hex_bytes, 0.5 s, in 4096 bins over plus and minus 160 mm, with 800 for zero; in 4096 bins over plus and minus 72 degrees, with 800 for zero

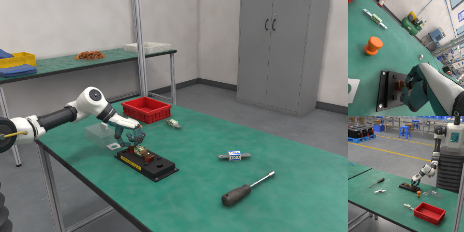R -165 469 952, 13 98 -14, 97 -10 24, 4, tips 17 33 107, 18 60 108, 7 43 74, -10 40 66, -22 39 60. Base. Camera 513, -1 35 94, 100 4 0

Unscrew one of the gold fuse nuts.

8087F182E802801805FFF7FA84A80180B7C0800800800800800800800800800800800800800
